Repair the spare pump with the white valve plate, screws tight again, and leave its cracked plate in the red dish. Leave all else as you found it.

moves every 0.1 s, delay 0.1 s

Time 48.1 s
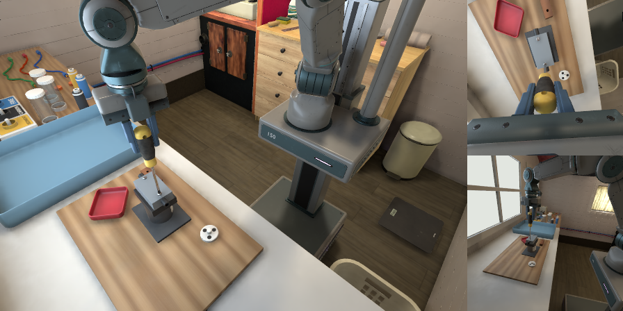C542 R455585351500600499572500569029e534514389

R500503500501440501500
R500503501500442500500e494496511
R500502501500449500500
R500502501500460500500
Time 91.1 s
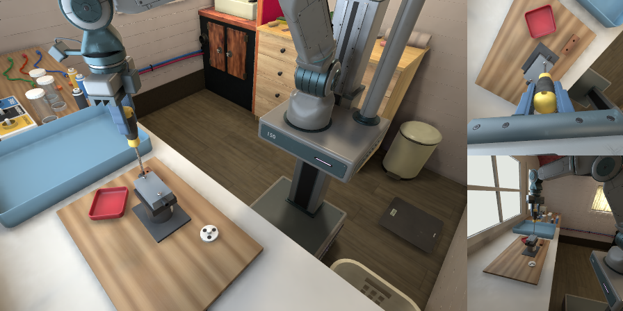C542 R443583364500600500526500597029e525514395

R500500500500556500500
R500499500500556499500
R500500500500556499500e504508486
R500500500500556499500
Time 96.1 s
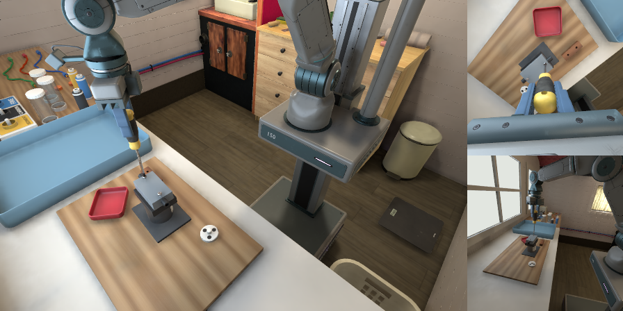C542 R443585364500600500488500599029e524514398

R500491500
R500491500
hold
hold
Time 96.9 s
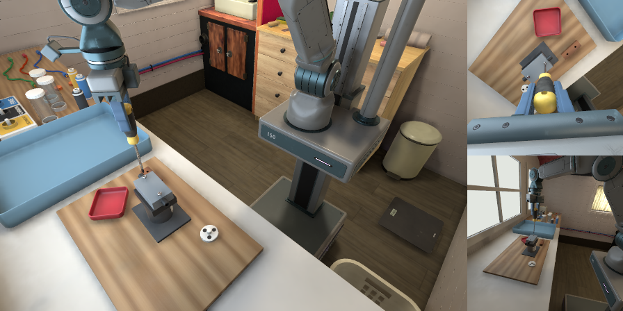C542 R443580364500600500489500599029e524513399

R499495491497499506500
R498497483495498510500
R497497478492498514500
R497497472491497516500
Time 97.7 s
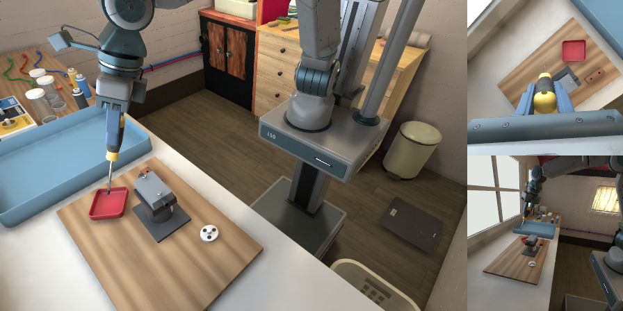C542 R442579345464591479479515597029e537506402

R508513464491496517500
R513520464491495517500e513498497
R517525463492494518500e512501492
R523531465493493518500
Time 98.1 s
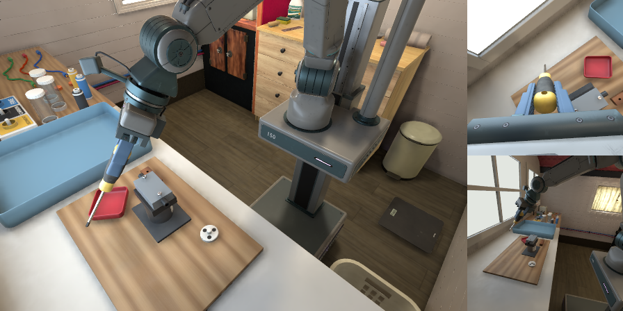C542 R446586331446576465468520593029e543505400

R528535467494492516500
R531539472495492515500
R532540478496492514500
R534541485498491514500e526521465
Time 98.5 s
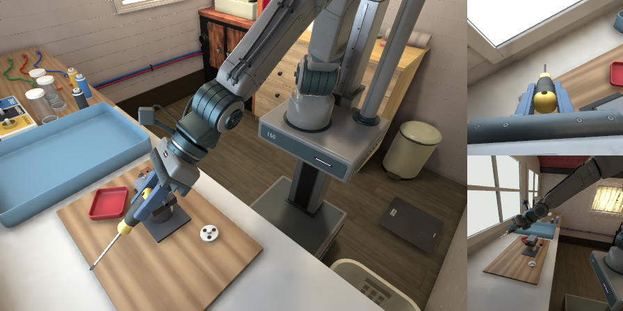C542 R459602319436561453454518587029e553511387

R536541490499490513500e524522467
R537541495500490513500e522524469
R538541498500489512500e522527470
R537540502501489511500
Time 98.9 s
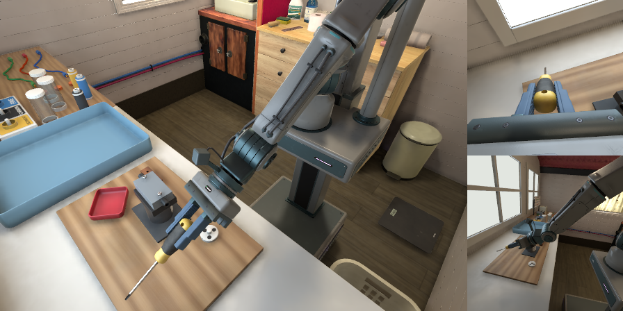C542 R474618316433548443439509579029e562521375

R533536506502490509500
R526527506501492507500
R517517504501494505500
R508508502
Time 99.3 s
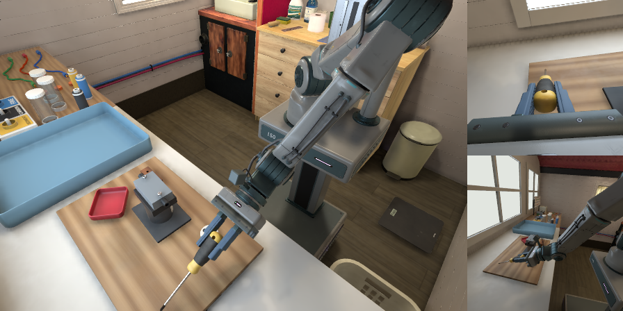C542 R485630318436542436430500571029e569530366

hold
hold
R500500500
R500501500500500500509
R498506499
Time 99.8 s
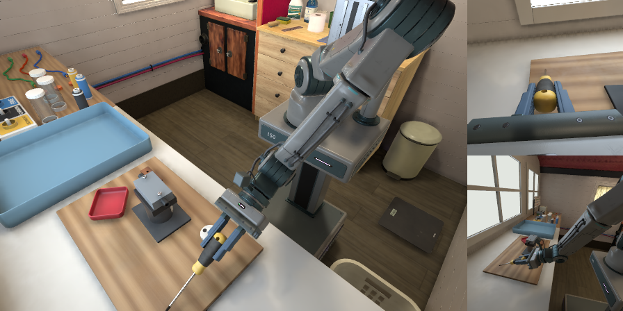C542 R485630319436542436429500571029e569531366

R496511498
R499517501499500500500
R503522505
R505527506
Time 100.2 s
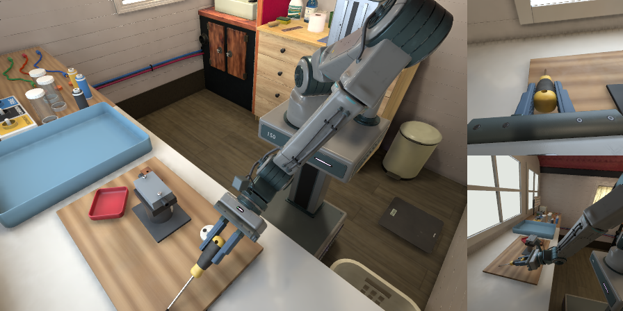C542 R485635319436541435429500570030e569537362

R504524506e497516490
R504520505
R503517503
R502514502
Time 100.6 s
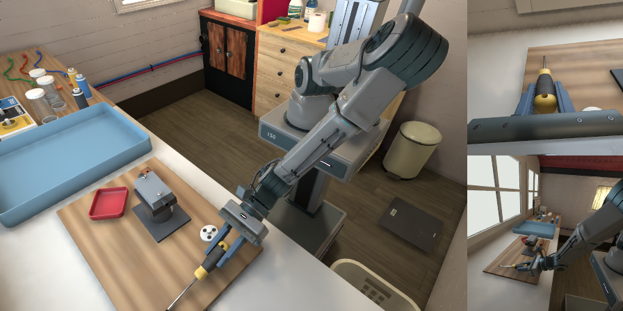C542 R487644321436541435429500570030e568544358

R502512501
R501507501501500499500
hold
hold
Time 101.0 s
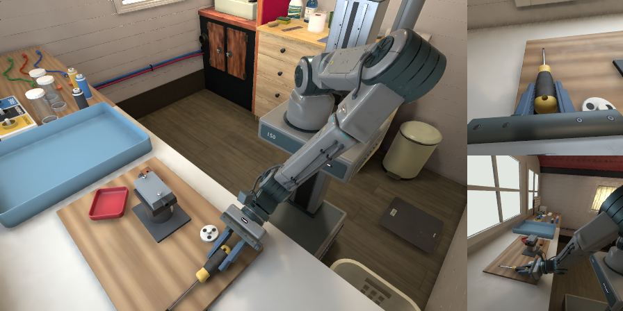C542 R487648321436542436429500571030e568546356

hold
R500500500501500500522
hold
hold
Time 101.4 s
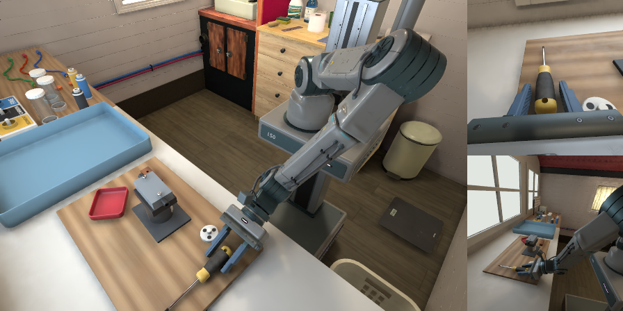C542 R487648321436542436429499571052e569546356

hold
hold
hold
R501492501
R502481503
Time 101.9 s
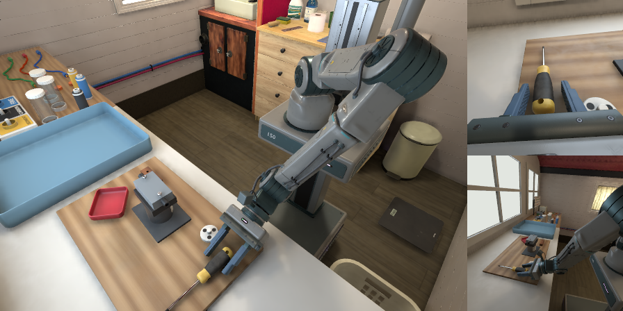C542 R487648321436542436429499571052e569545357

R502466507500500499500
R500458512
R492457523503501497500e488449536
R485462533505501495500e478448542
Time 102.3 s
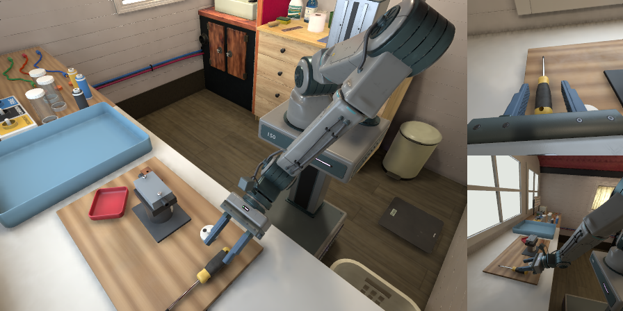C542 R488634325436543436429500571052e568529367

R477467540506501493500e472451546
R475472543506501493500
R473474543507501493500
R470475542507501492500
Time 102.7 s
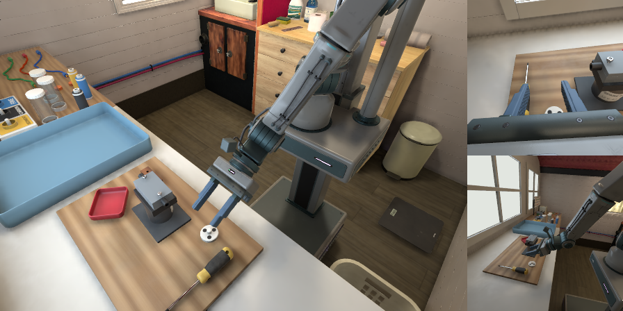C542 R479621341440554442431500572052e557511386

R464478537507501492500
R458482532507501493540
R454488523506501494540
R455493517505501495540
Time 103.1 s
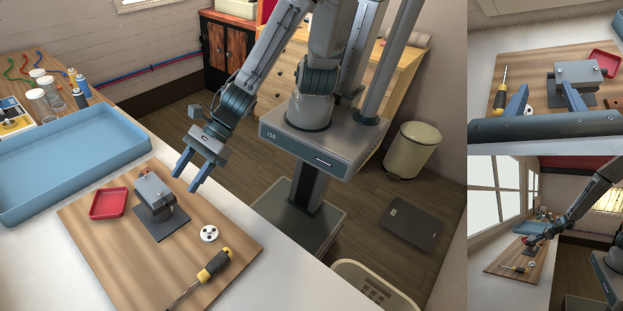C542 R464613355445566448432500573085e545504403

R464496511504501497500
R476497507503500498500
R489498502
hold
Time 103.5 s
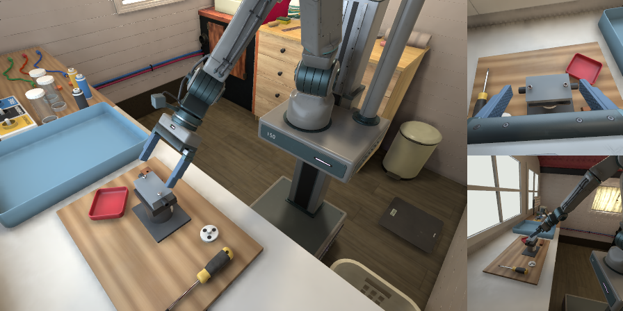C542 R451611359448571452432500574110e537504406

hold
hold
hold
hold
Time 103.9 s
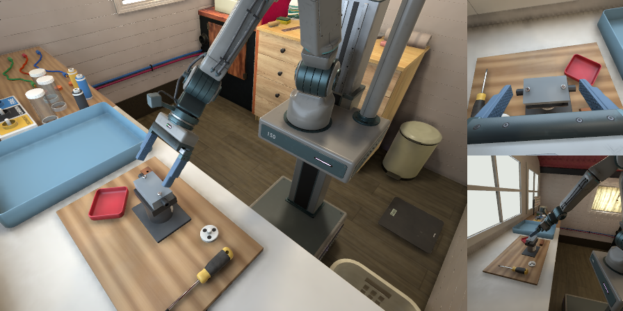C542 R450611359448571452432500574110e537504406

R501509500
R502518500
R502526500
R501526501
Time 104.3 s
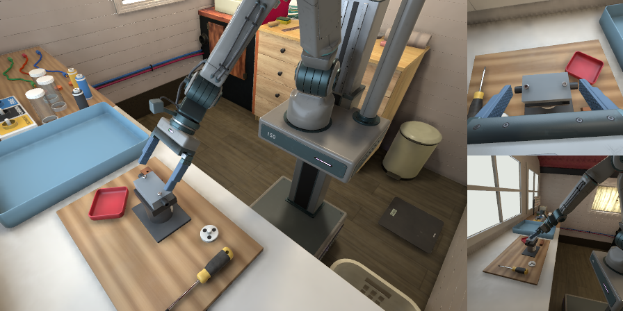C542 R451617359448571452432500574110e535507401

R500521501
R499514500
R500506500
hold
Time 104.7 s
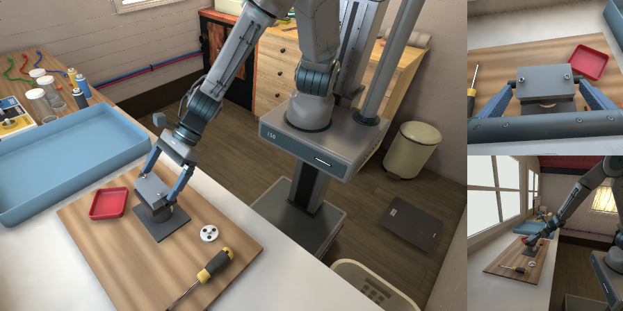C542 R451624359448571452432500574110e533511395

hold
R500500500500501500460
R500500500500501500460
R500500500500500500460
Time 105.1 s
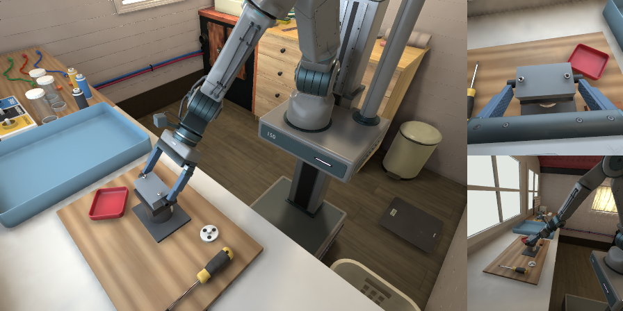C542 R451624359447571453433500574093e533511395

R500500500500500500490
R500500500500500500490
R500500500500500500490
hold
hold
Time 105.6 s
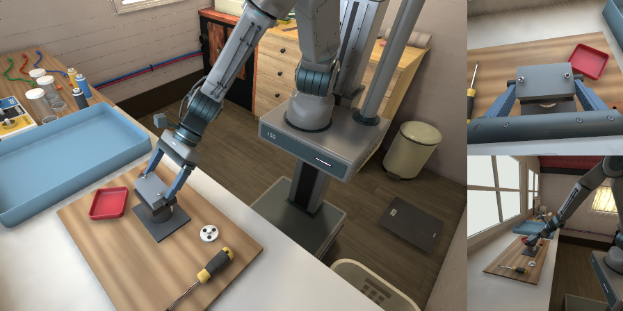C542 R451624359448571452433500574093e533511395

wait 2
R500496500
R500492500
R500489500
R500490500
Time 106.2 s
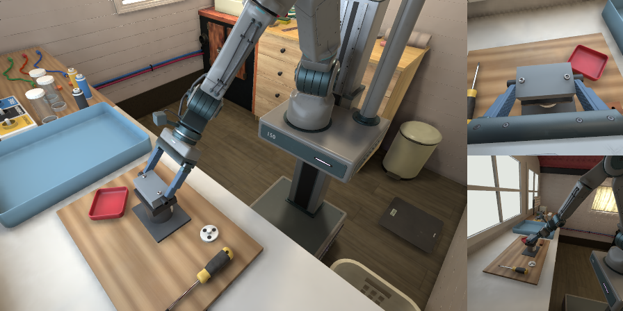C542 R451621359448571453433500574093e534509397

hold
R500498500
hold
hold
R500491500
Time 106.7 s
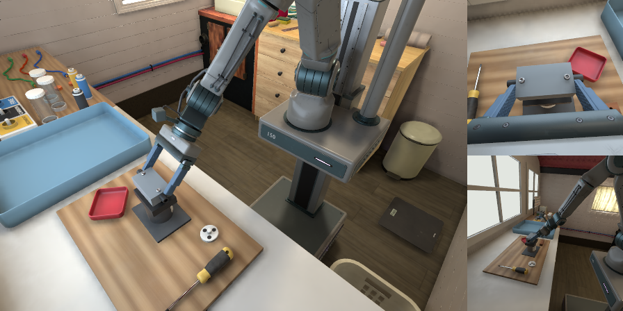C542 R451620359448571452433500574093e535509398

R502484502
R511481510
R522487521
R532495529
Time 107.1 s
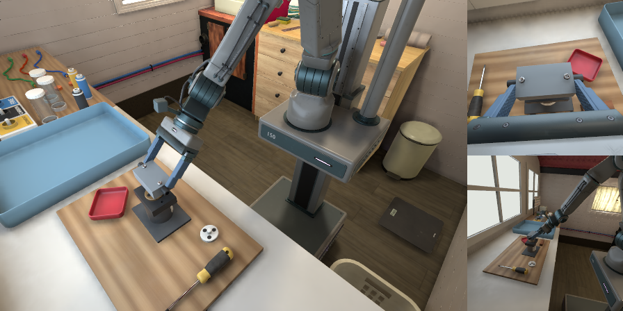C542 R455614363447571452433500574093e539504406

R536504533
R529522527
R519540517
R508551507
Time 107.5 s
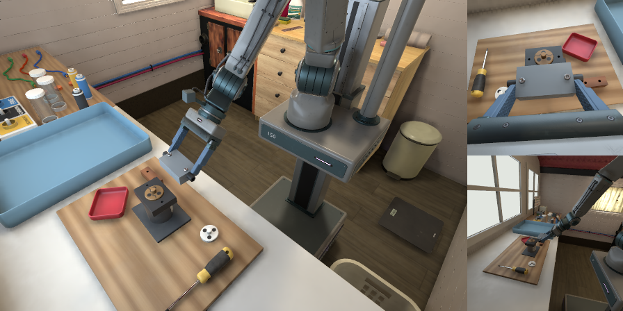C542 R467621374448570452433500574093e541504404

R502551502e470537449
R500544501
R500537501
R500528500
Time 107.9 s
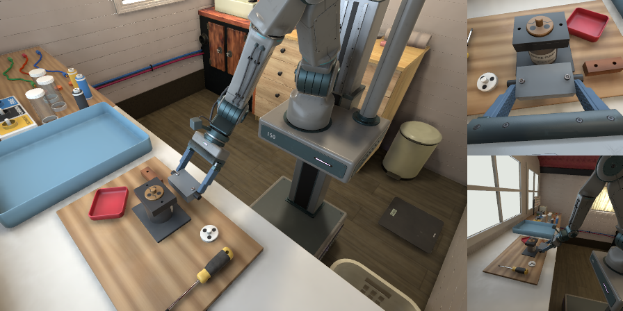C542 R467640375448571453433500574093e531518386

R501521500
R500515500
R500510500
R500505500
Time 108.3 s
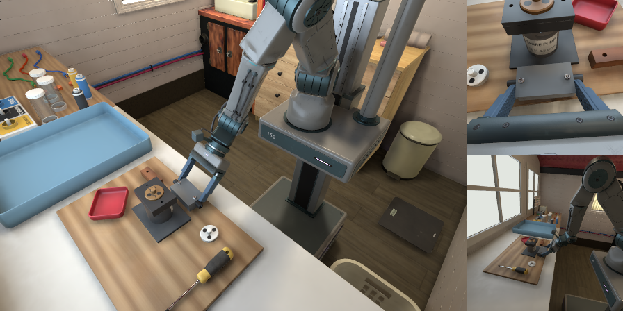C542 R467647374447570452433500574093e527525380

hold
hold
R501503500500500499517
hold
hold
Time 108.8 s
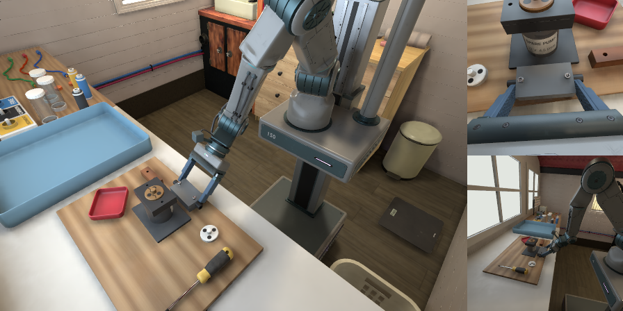C542 R467647375447570452433500574107e527526380

hold
hold
hold
R501490501
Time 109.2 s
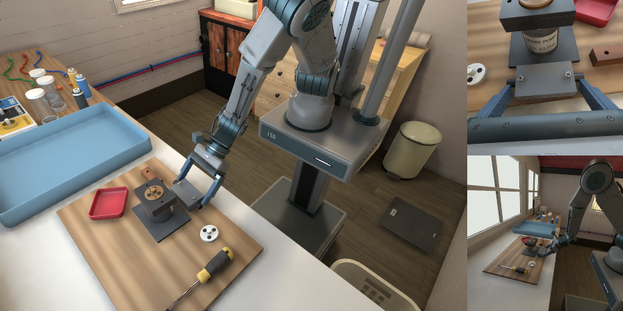C542 R467647374448571452433500574110e527526380

R502479502
R502464502
R501453502
R497445498
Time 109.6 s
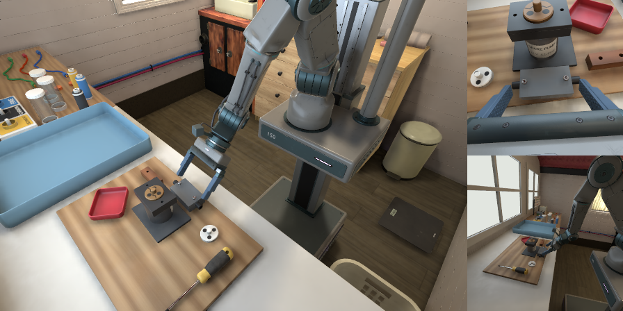C542 R468637375448571452433500574110e534513391

R492445493
R479458481
R467473470500500500460
R461488464500499500460
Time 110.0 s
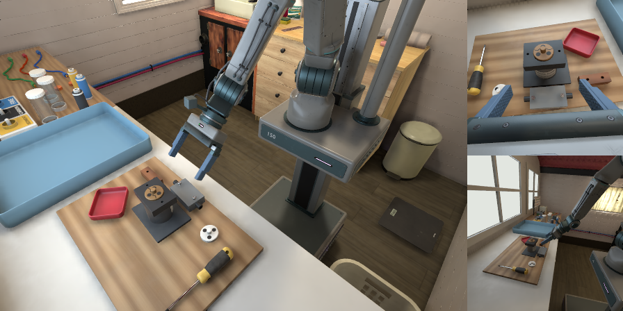C542 R463618370448570452433500574110e540503406

R462495465500500501460
R471499473500500501461
R481500481
R491500492
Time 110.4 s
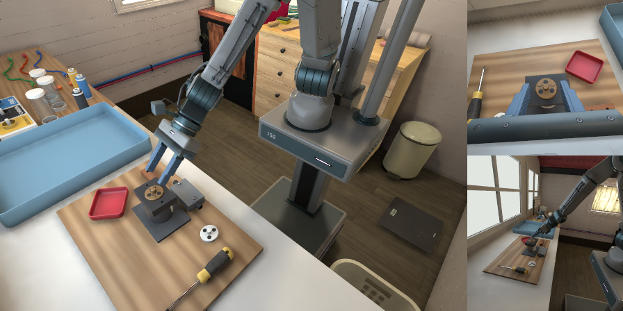C542 R449616357447570452433500574034e534507401

R497500498
hold
hold
R500506500
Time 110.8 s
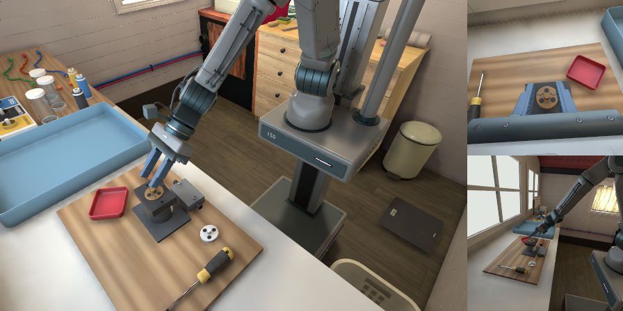C542 R448616356447570452432500574034e534508400

R499513501
R499518501
R500518500
R501514500
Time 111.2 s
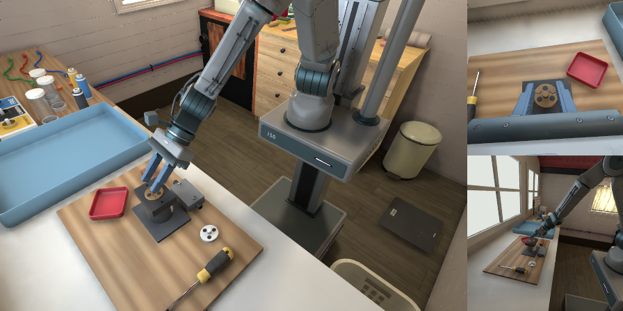C542 R447622356447570452432500574034e532511395

R501511500
hold
hold
hold
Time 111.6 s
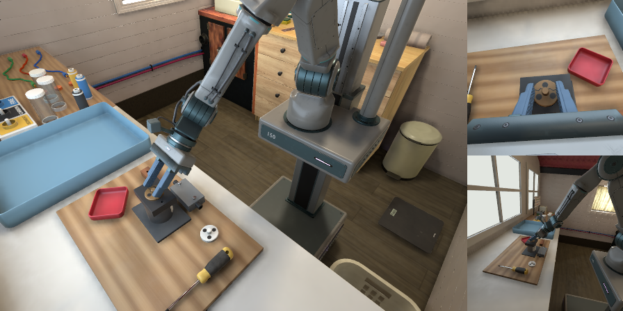C542 R448625356447570452432500574034e531513393

R500500500500500500497
hold
R500500500500500500497
hold
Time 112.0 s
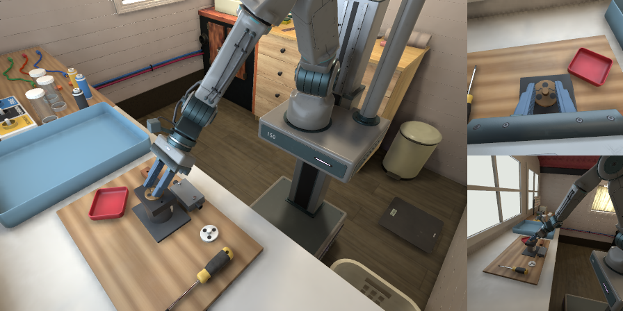C542 R448625356447570452432500574028e531513392

R500500500500500500497
hold
R500500500500500500497
hold
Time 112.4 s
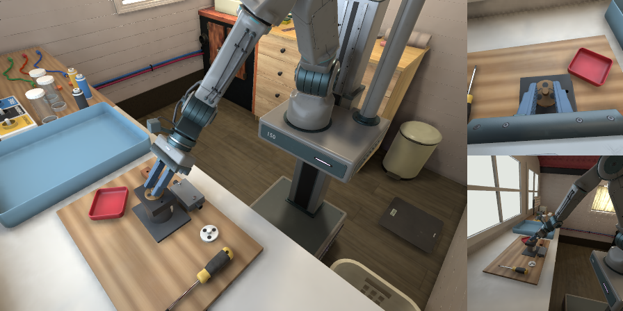C542 R448625356447570452432500574022e531513392

R500500501500500500497
hold
R499500500500500500497
hold
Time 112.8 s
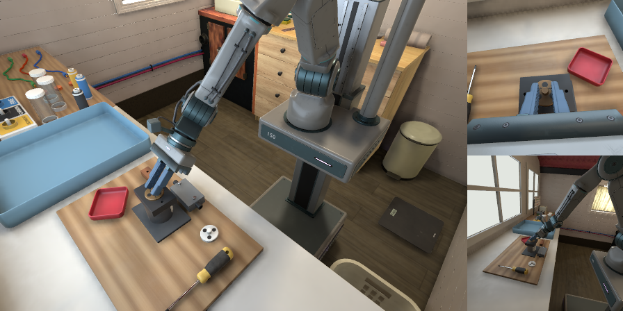C542 R447625356447570452432500574016e531513392

R500500500500500500497
hold
R500499500500500500497
hold
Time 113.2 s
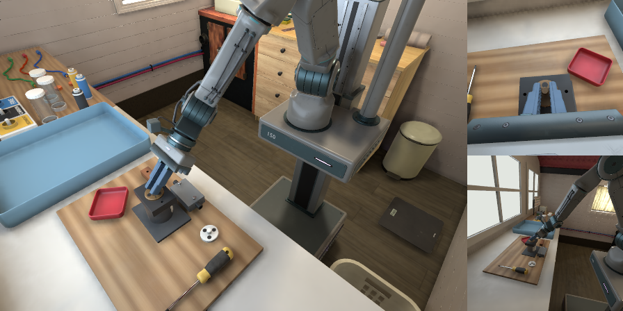C542 R447625356447570452432500574011e531513393

R500500500500500500497
hold
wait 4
R500494500
R499488500
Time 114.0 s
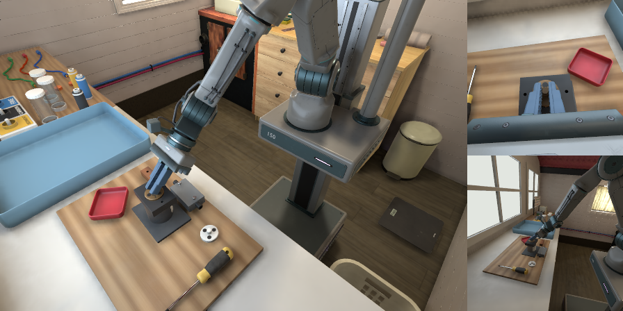C542 R448625356447570452432500574011e531513393

R496482501
R490481503
R474486506500499500500
R457493510500497500500
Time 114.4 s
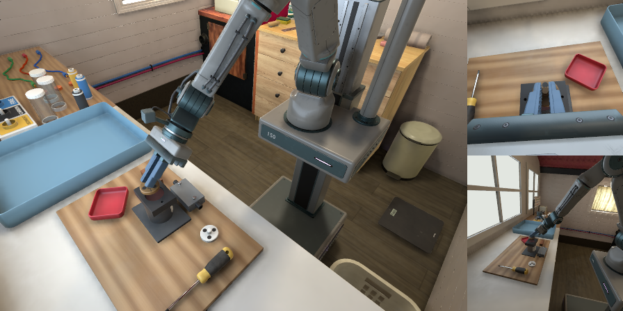C542 R443618357448570452432500573011e530510399

R445500513500497500500
R443503514500497500500
R447510512500497500500
R452520511500496500500
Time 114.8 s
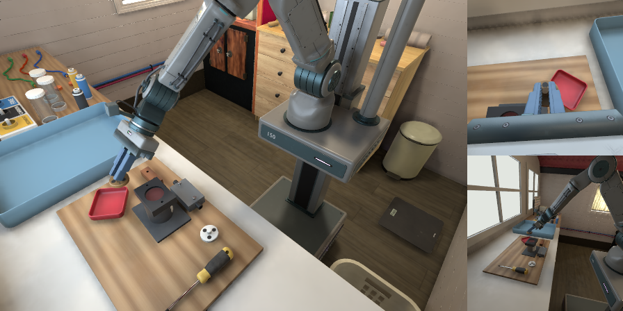C542 R421619362450570450429500570011e514517401

R467534507
R482542504500497500500
R494536501
R497525501500499501500
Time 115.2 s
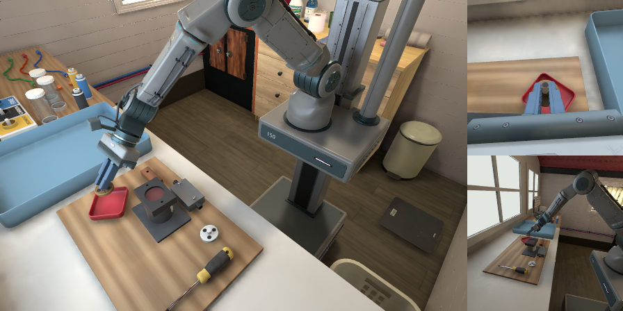C542 R411634364453571448426500567011e502530398

R499512500
hold
hold
hold
R501508500
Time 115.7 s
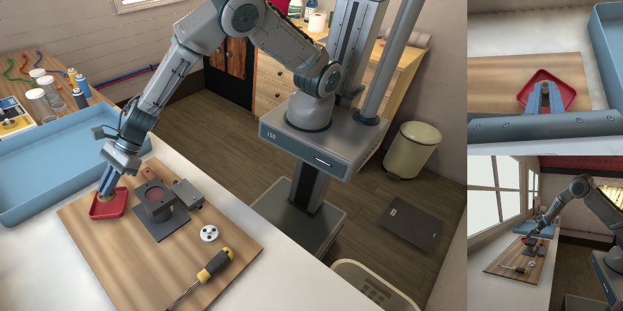C542 R411637364452570448426499567011e500532397

R501516499
R501521499
R500517499499500500500
R500513500
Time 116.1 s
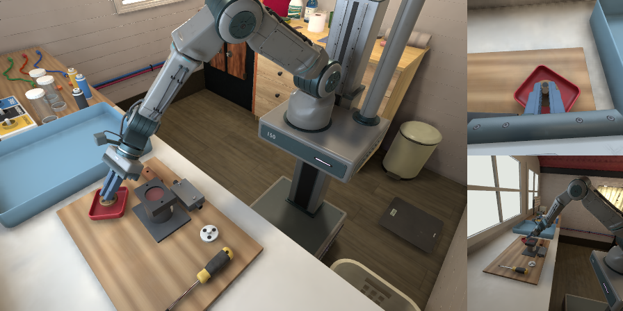C542 R411643364452570448426500567011e498536395

R500509501
R500505500
hold
hold
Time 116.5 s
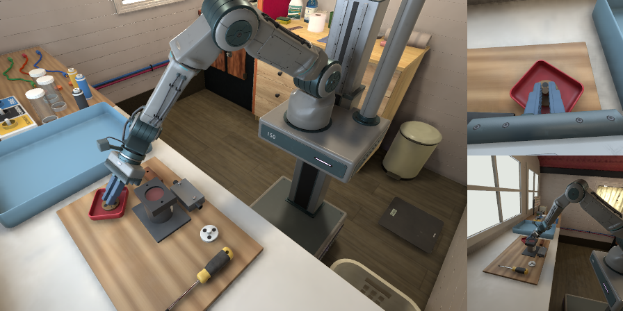C542 R411646364452570447426500567011e497538395

R500502500500500500523
hold
hold
R500500500
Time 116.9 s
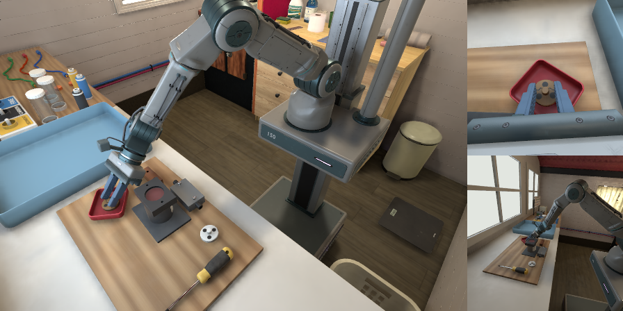C542 R411646364452570447426500567034e497538395

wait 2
R502491502
R504481504
R511467506500499500500
R520459508
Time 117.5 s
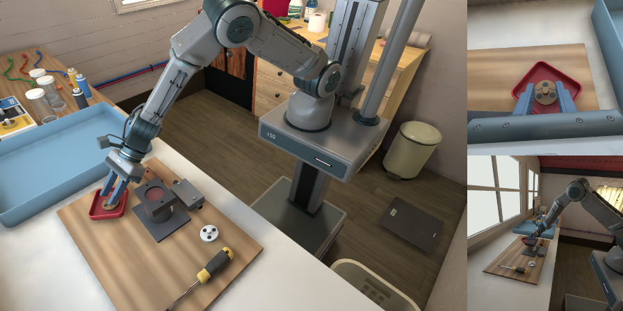C542 R412641365452570447426500567034e500532397

R532457510501498500500
R541460511501498500500
R547465509500497499500
R550468507500497499500
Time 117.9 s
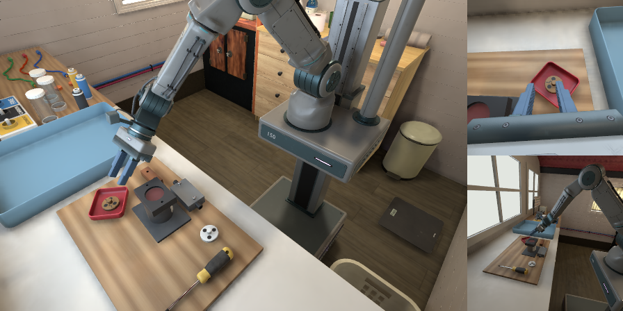C542 R426625369453570446424499565034e514516404

R553474501500497499500
R555480494501496500500
R556491485501496499500
R555501479501496499500
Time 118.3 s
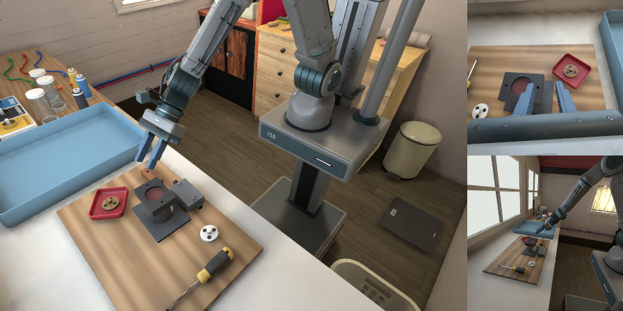C542 R447615369456571444421499562034e530504412

R551513472500496499500
R546521468500496499500
R540528464500497499500
R535531463500497500500
